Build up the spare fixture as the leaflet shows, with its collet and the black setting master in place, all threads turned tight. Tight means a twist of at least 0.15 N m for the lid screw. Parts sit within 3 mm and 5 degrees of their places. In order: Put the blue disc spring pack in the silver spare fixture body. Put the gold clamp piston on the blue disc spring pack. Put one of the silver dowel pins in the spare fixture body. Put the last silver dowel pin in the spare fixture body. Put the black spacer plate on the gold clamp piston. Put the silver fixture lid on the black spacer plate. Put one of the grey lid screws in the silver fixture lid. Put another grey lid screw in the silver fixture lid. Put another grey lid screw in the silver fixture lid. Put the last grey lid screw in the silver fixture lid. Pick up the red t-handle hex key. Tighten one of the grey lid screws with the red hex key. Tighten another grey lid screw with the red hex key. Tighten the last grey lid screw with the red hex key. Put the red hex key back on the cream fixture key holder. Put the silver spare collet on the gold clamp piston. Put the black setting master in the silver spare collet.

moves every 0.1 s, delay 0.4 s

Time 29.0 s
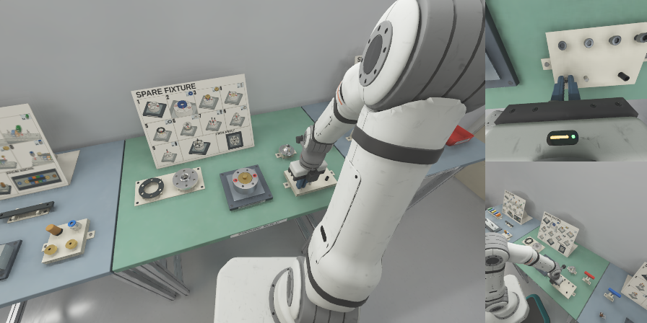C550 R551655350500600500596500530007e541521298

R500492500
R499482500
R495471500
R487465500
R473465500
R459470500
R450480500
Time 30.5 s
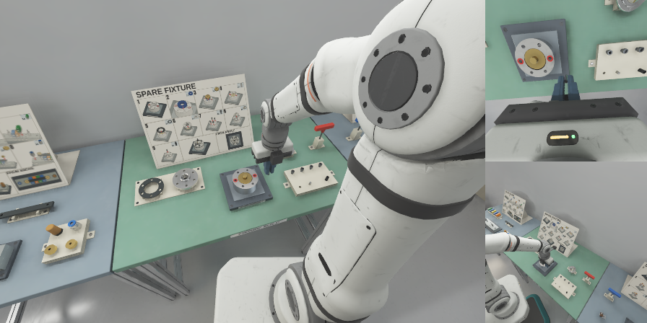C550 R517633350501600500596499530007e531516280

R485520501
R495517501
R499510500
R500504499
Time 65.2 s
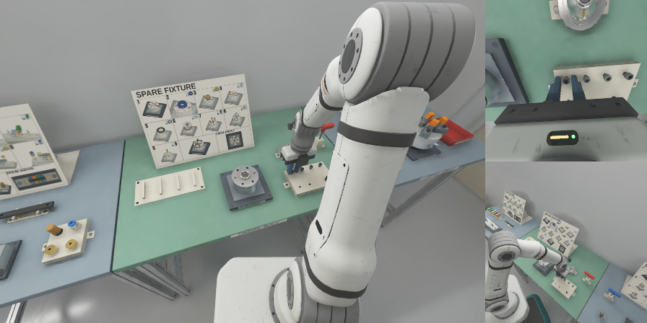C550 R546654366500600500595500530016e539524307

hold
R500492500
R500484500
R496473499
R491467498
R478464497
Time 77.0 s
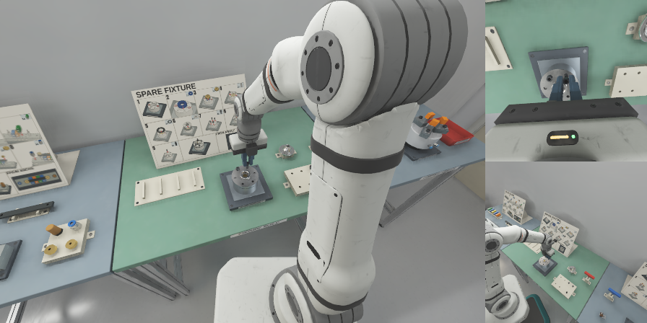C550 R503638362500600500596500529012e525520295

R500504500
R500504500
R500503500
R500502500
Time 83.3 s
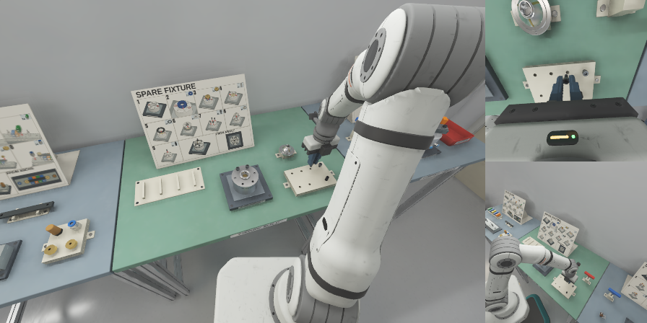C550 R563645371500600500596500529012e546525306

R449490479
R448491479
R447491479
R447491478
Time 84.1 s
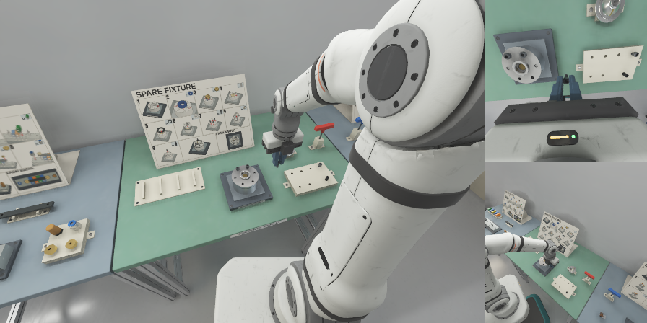C550 R525630356501600500596499529012e533516283

R472516488
R485520494
R494517498
R498511499
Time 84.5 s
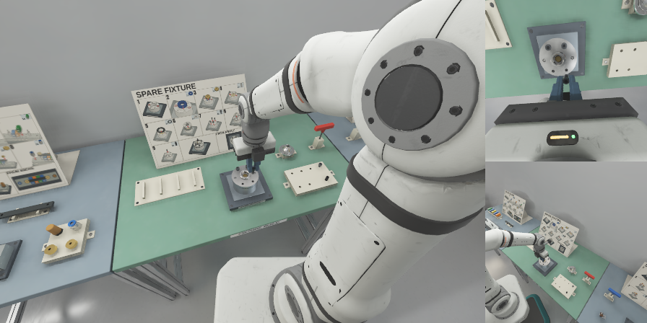C550 R504628347501600500596499529012e531515277

hold
hold
hold
R500501500
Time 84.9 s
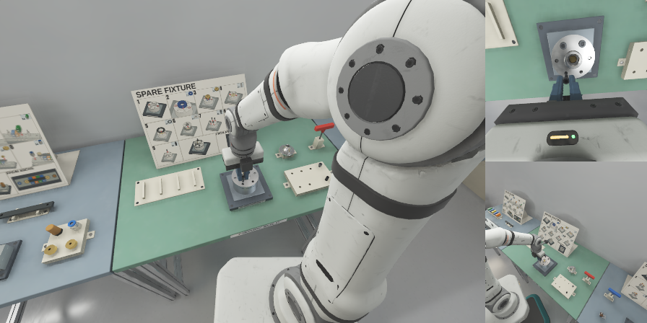C550 R499635344500600500596500529012e528516280

R500502500
R500503500
R500504500
R500505500
R500505500
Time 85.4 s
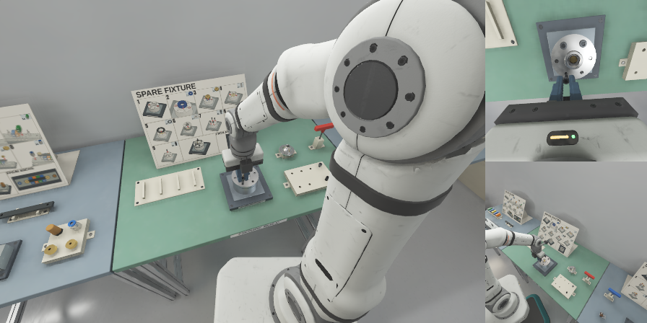C550 R498636344500600500596500529012e527516281

R500505500
R500505499
R500504500
R500504500
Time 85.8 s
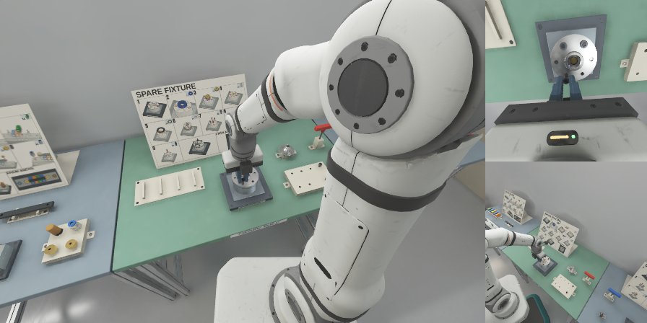C550 R498638344500600500596500529012e527517282

R500505500
R500505500
R500503500
hold
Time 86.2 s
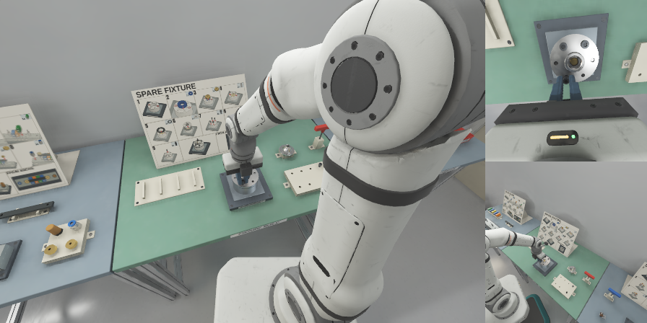C550 R498640345500600500596500529012e526517284

hold
R500500500
hold
hold
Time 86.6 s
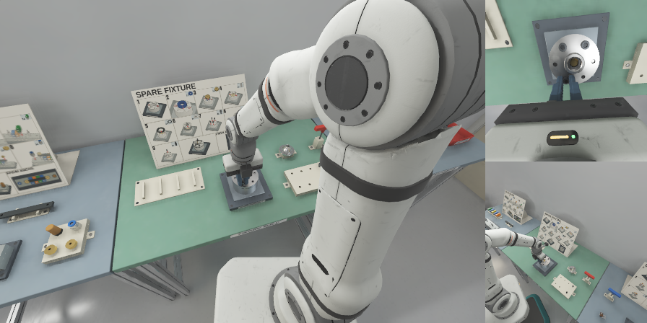C550 R499641344500600500596500529012e525517285

hold
R500500500500500500510
hold
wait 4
R500493500
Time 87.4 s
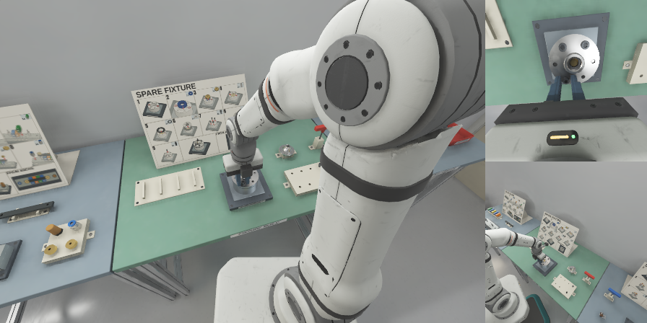C550 R499641345500600500596500529022e525517285

R501485500
R508476502
R517472506
R531479513
R543490518
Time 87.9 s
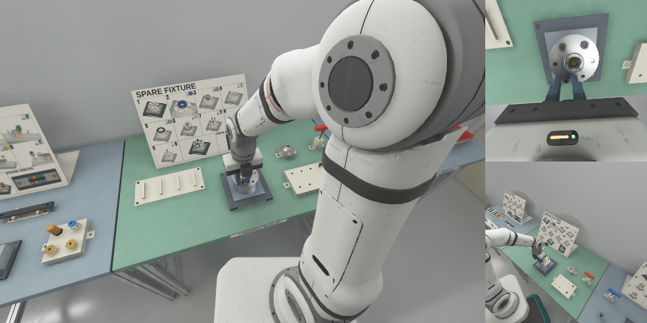C550 R499639345500600500596500529022e526517284

R549499521
R551503521500500500505
R551506520
R550507520
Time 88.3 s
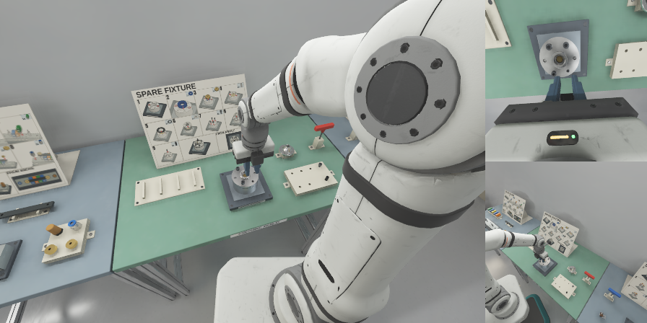C550 R508630348500600500596500529022e530516278

R550506521
R551506521
R551506520
R550507520
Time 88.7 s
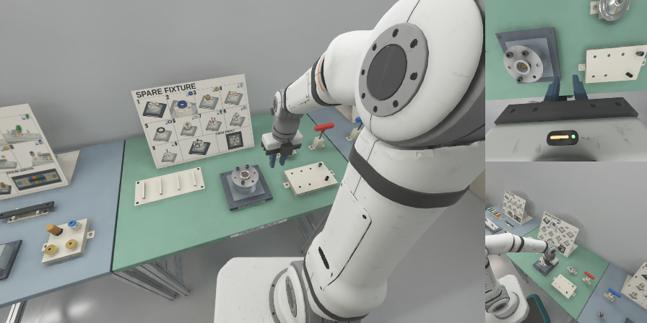C550 R529631357499600500596501529027e533516283

R550507520
R549509520
R544512518
R537516515
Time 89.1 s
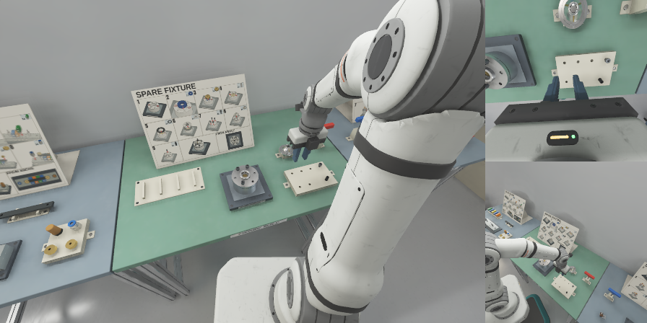C550 R550634365499600500596501529027e539519292

R525519510
R513520506
R505515502
R501509500
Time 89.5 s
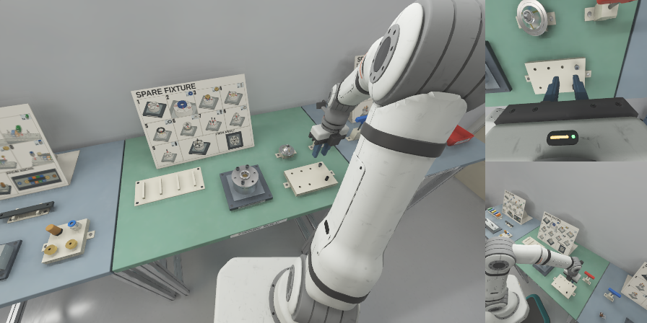C550 R570638373499600500596501529027e546523302

hold
R499501500
hold
R500500500
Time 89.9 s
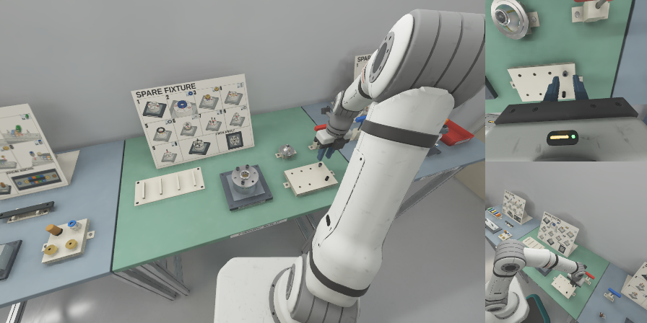C550 R575645375500600500596500530027e551527309

hold
R500504499
R499510498
R499515499
R499517500
R499515499
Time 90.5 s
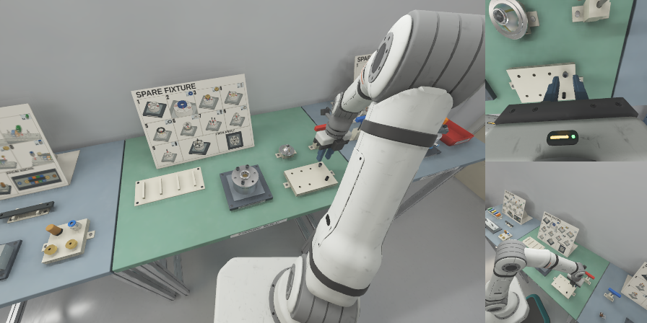C550 R575645375500600500596500529027e551527309

R500510499
R500505499
hold
hold
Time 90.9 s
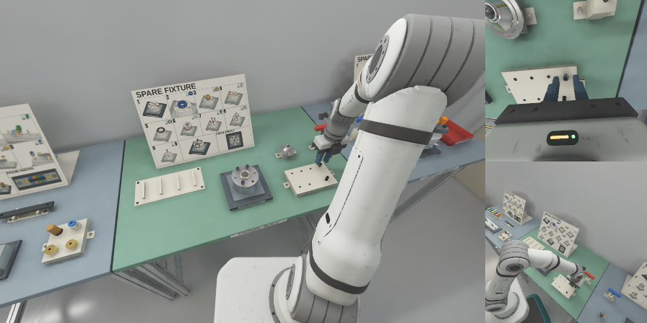C550 R575651375500600500596500529027e552529312

R500499500500500500480
hold
hold
hold
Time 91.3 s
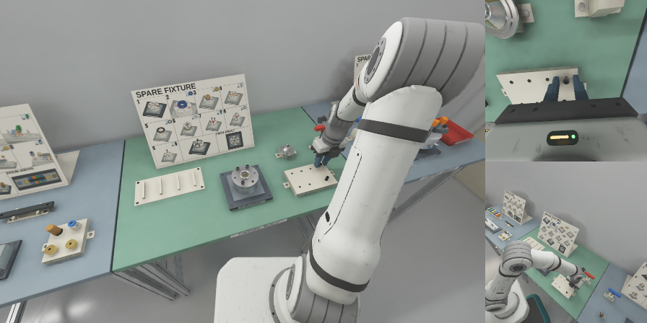C550 R574654375500600500596500529027e553530314

R500500500
hold
hold
hold
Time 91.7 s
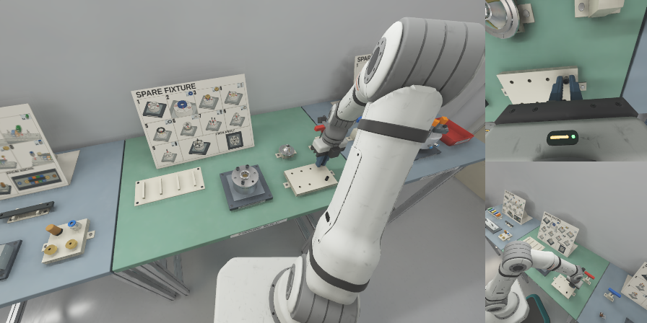C550 R574654375500600500596500529012e553529314

R500492500
R499482500
R494470498
R487463494
R474465488
R461471484
R453479481
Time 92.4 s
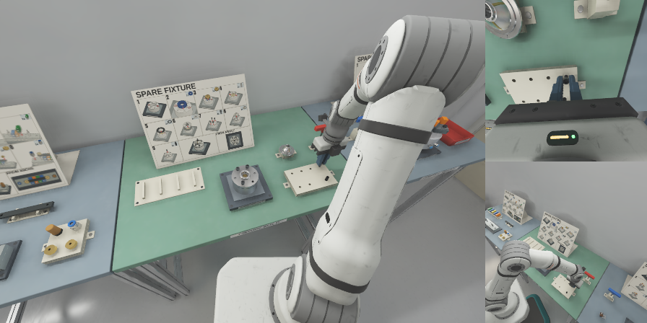C550 R574650375500600500596500529012e552528311

R449486479
R448490478
R448491479
R448491479
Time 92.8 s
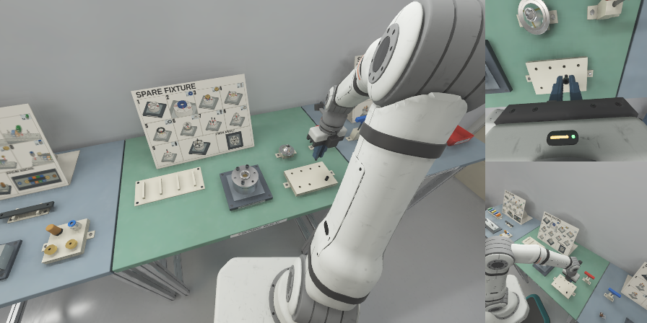C550 R564636370500600500596500529012e544522300

R447491478
R447491478
R448493479
R451499481
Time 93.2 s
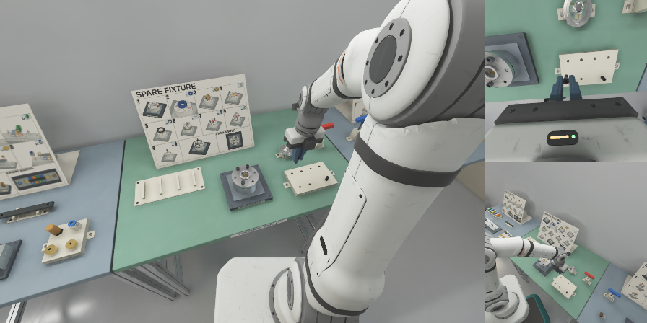C550 R542631362501600500596499529012e537517288

R457506483
R471515488
R485520494
R494517498
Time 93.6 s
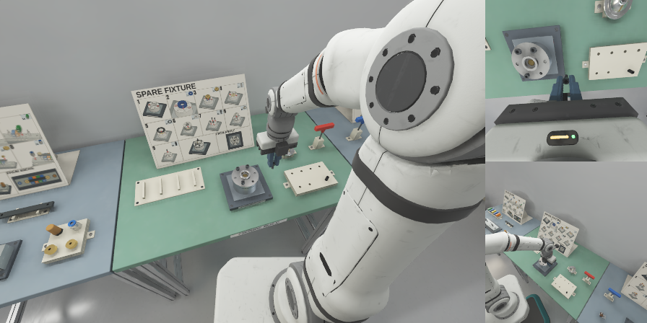C550 R520628353501600500596499529012e533516278

R498510500500500500500
R500504500
hold
R500500500
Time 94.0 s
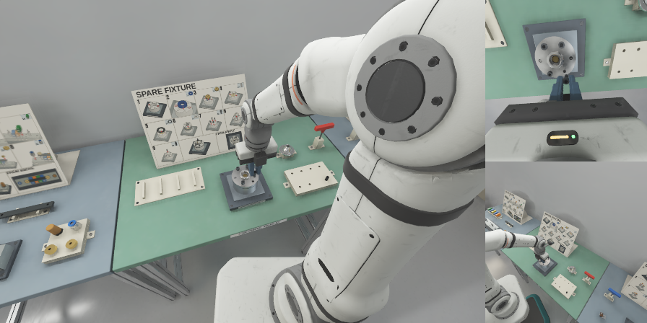C550 R508633347500600500596500530012e530516279

hold
hold
R500501500
R500502500
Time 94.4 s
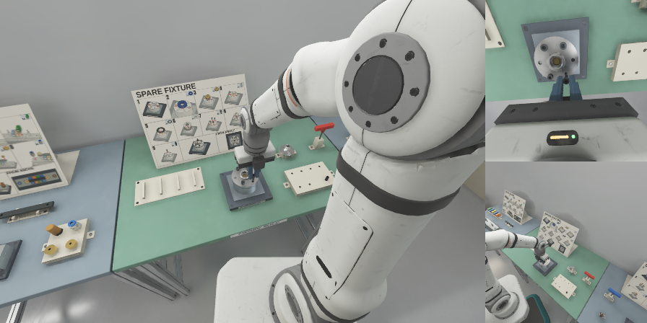C550 R507636347500600500596500530012e529516281

R500503500
R500504500
R500505500
R500505500
R500505500
R500505499
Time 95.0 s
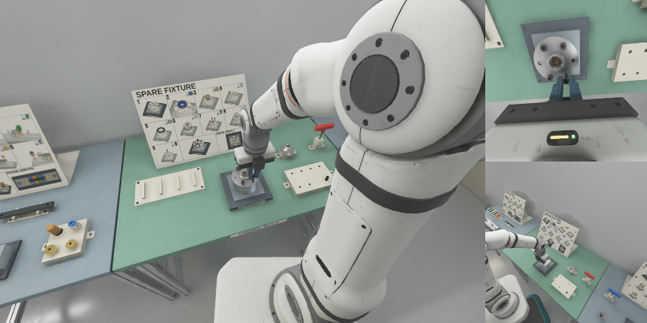C550 R507637347500600500596500530012e529516282

R500505500
R500504500
R500504500
R500505500
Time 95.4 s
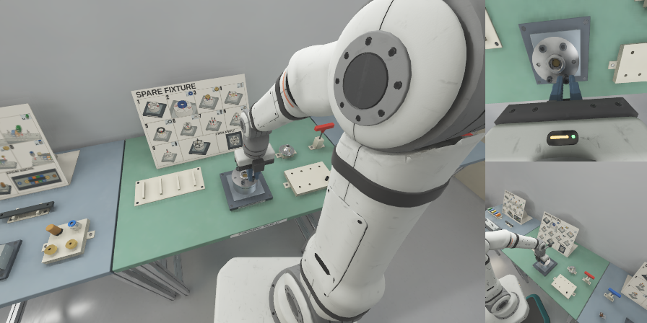C550 R507639347500600500596500530012e528517283

R500504500
hold
R500500500
hold
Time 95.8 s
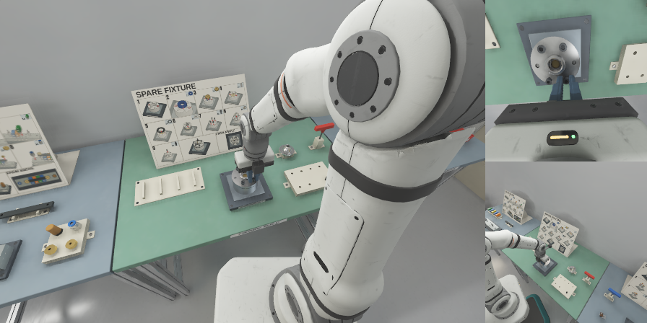C550 R507641347500600500596500530012e528517285

hold
hold
hold
hold
R500500500500500500510
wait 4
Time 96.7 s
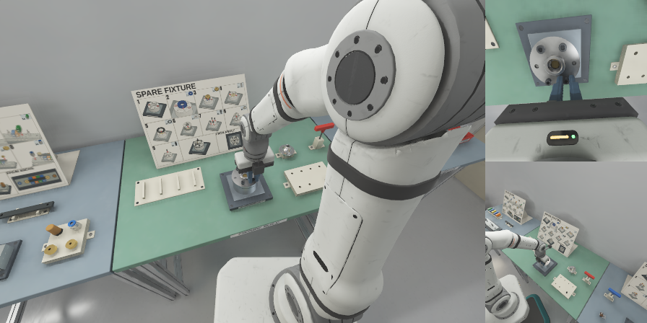C550 R507641347500600500596500530012e528517285

hold
R500492500
R501483501500501500500
R507473505500504500500
R515469511500508500500
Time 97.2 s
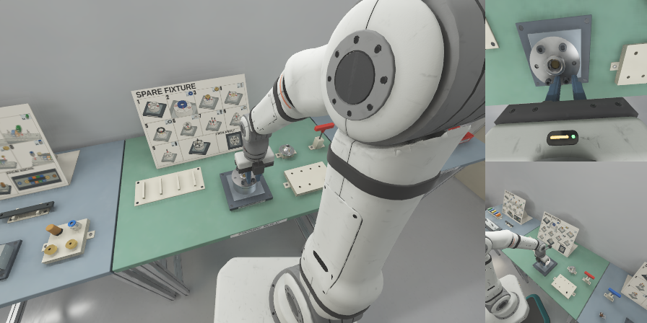C550 R507641347500600500596500530022e528517285

R524473519500513500500
R531481524500517500500
R532489527500519500500
R531494525500519499516
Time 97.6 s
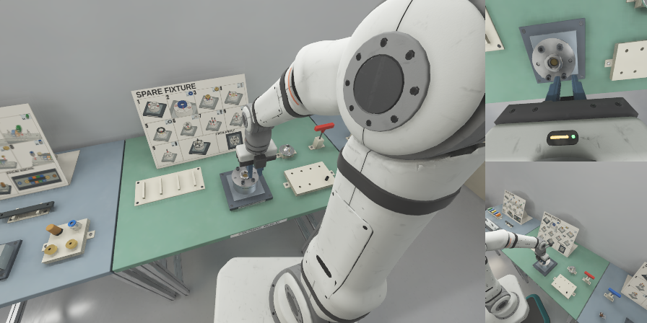C550 R509633349500600500597500526022e530516281

R529496523500519499500
R528497522500519500500
R527497521500519500500
R526497521500519499500
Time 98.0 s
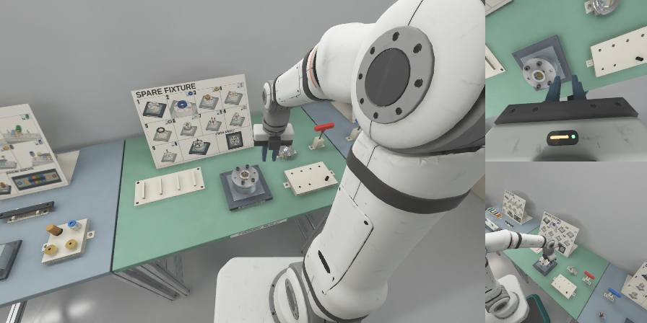C550 R521626359499600500600501501022e532516281

R525496520500519499500
R524497520500519500500
R524497520500519500500
R525497520500519499500
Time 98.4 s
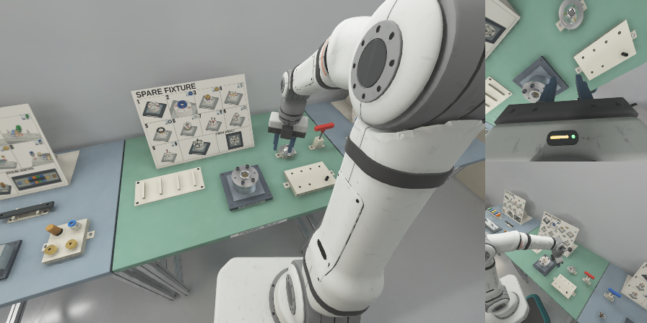C550 R533624368499600500596500473038e534518288

R525496520500519499500
R525497520500519500500
R526497520501519500500
R527497521501519499500
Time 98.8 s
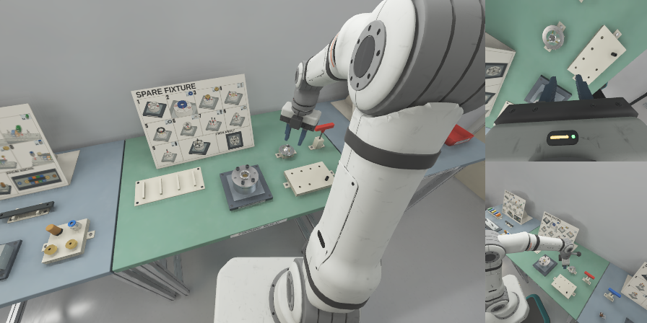C550 R544623377500600500585500447038e537520295

R528496522500519499500
R529496524500518500500
R532496526500518500500
R535497528500518500500
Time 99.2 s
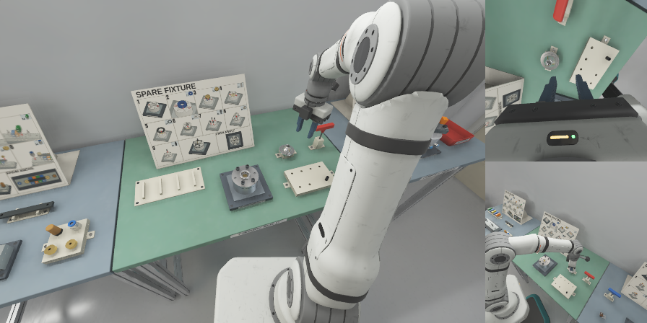C550 R555621385500600500566500425038e541522302

R535501528500516500500
R533506526500512499500
R524512518501506499500
R513517511
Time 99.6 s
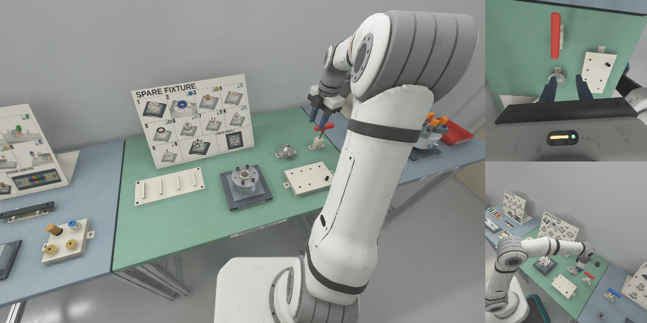C550 R568620396500600500543500410038e546527311

R505514504
R501509501500500500500
R500504500
hold
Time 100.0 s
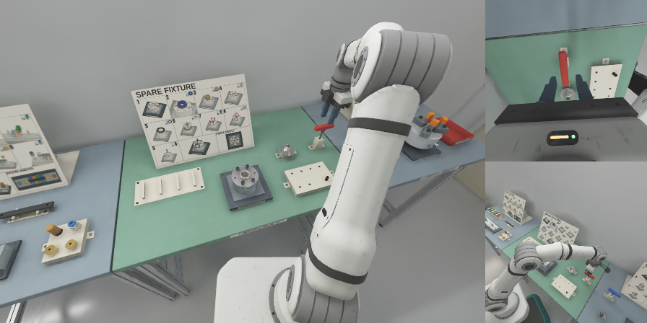C550 R580623405500600500530500405038e553535321

hold
hold
R501507500
R501515501
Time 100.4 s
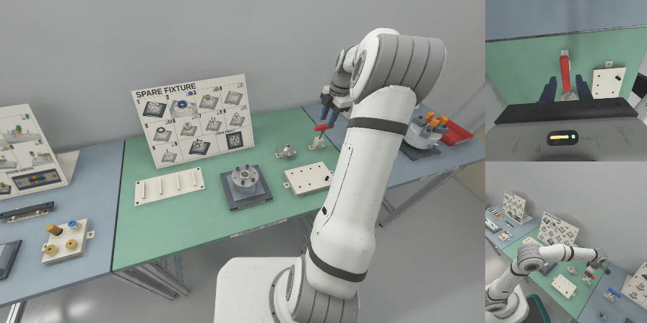C550 R581627406500600500530500405038e554537324

R501523501500501500500
R501526501
R501523500
R500516500
R500507500
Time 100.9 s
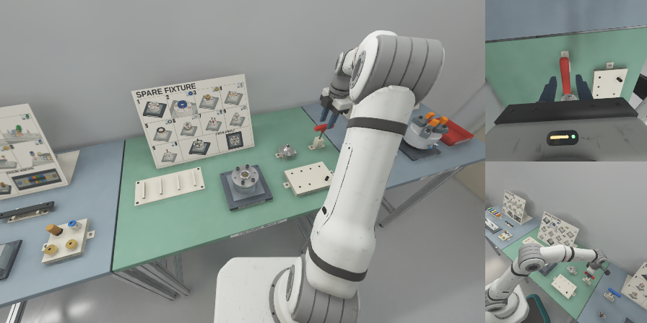C550 R581630407500600500530500405038e554538325

hold
R500500500
R500500500500500500463
hold
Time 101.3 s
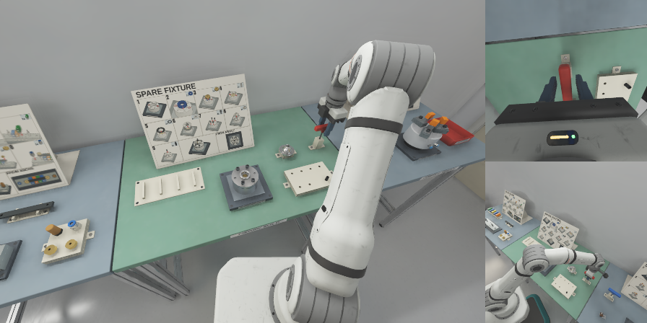C550 R581639407500600500529500404038e555540328

hold
hold
hold
hold
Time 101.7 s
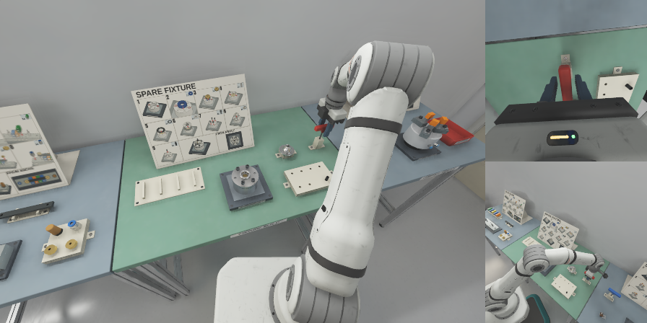C550 R581640407500600500529500404031e556540328

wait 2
R500492500
R500483500
R499470499
R498461498500497500500
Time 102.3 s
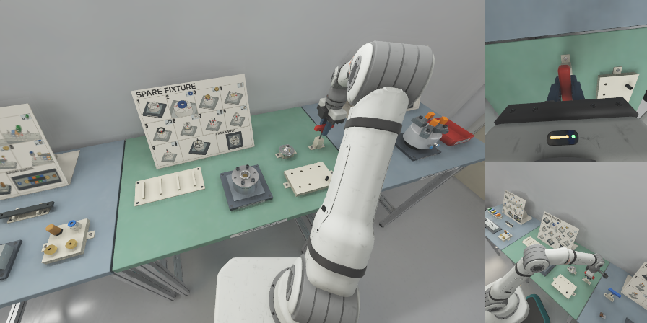C550 R581640407500600500529500404018e555540328

R490457491500484500500
R479459483500470500500
R470469476500457500500
R465481472499449500500
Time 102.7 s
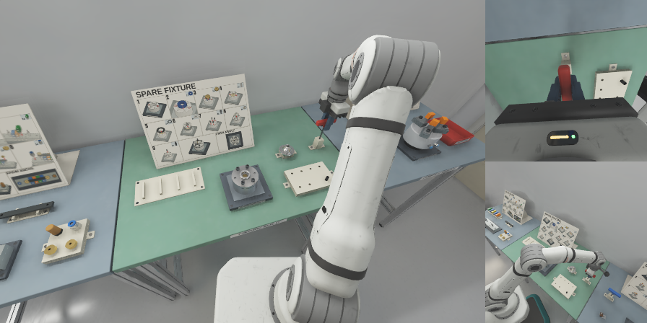C550 R581631407500600500529500404018e555539326

R466490472499446500500
R467493473500446501500
R469495475500446501500
R471495477500445500500
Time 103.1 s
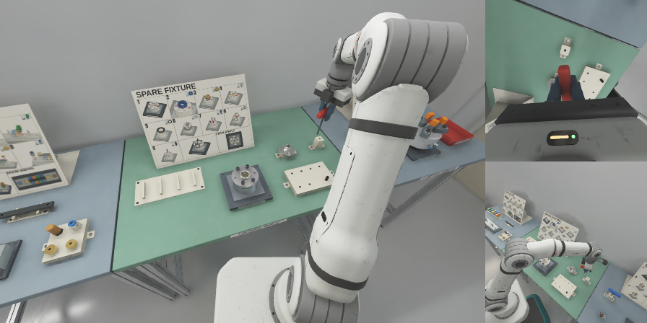C550 R571616399500600501571500430018e549530316

R472495477499445500500
R472495477499446500500
R472495478500446501500
R473495478500445501500
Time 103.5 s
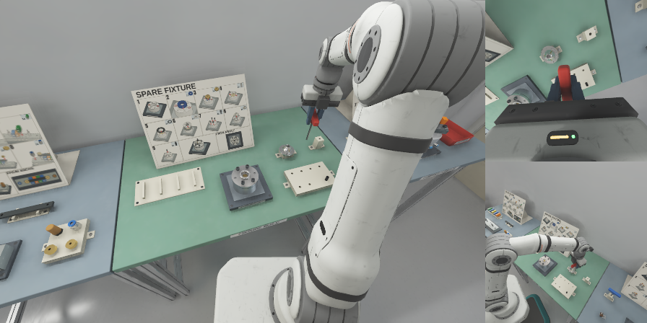C550 R558613388500600501600500503018e543523304

R473494478500445501500
R472494478500445500500
R471495477500445500500
R471495476500446500500
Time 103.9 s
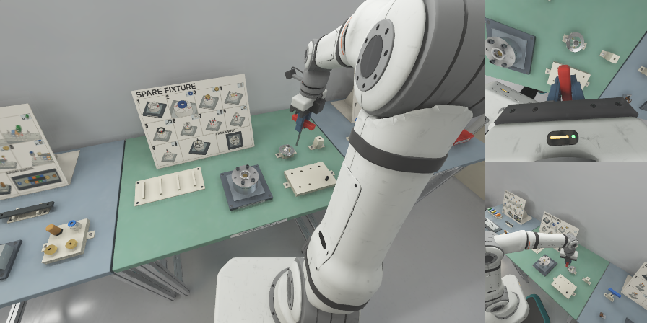C550 R546611378500600500567500574018e538519294

R470494475499446501500
R468494473499445501500
R464495471500445501500
R462496469500448501500
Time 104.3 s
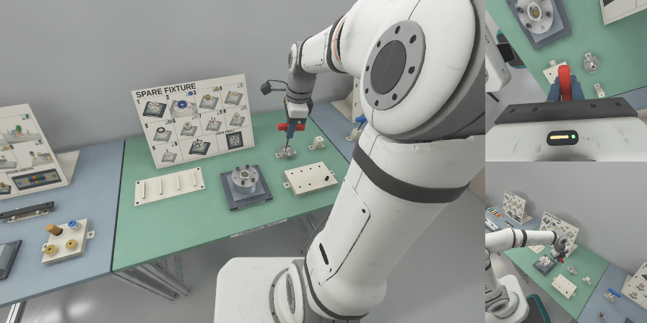C550 R534609369501600500492500600018e535517284

R463501470500458500500
R467508474500469500500
R478516482499483501500
R489519491
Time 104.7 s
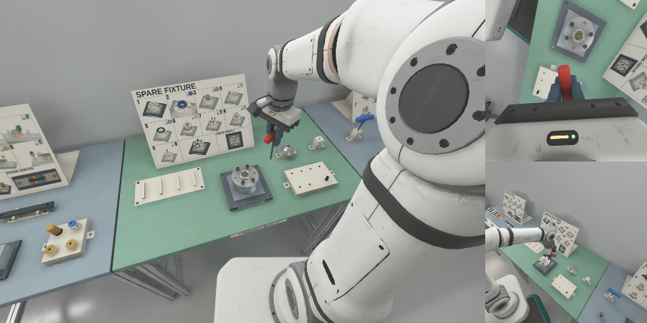C550 R519607357500600500423500563018e534515273

R496516498
R499510500
R500504500
hold
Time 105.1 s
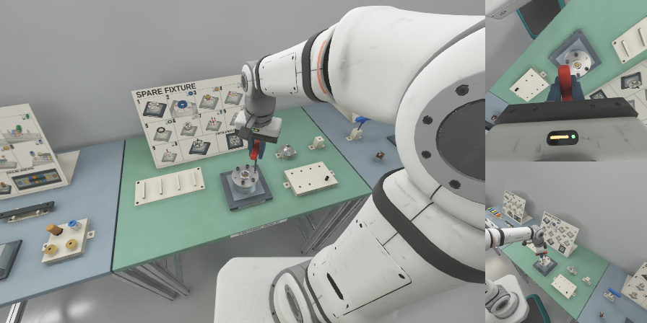C550 R508612347500600500404500529017e534515268

hold
R500505498
R500510497
R500510498
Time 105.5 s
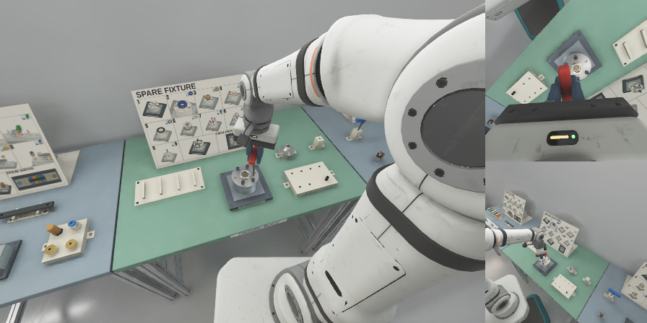C550 R507616347500600500405500530017e533515269

R500507500
R500506500
R500506500
hold
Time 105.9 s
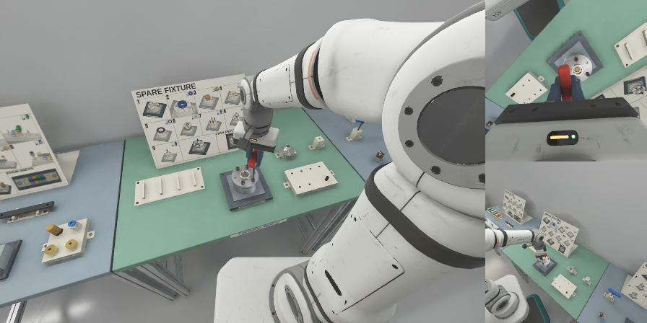C550 R507618346500600500405500530017e533515270

hold
R500492500
R500483500
R500484499
